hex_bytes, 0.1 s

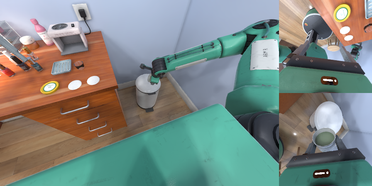R 100 518 486, -2 90 44, 19 -43 89, 62. L -374 177 196, 44 88 -20, 44 -1 90, 110. Camera 1088, 0 82 57, 100 0 0

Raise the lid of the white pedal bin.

7B580587C7DE7B87C186E800800800800800800004
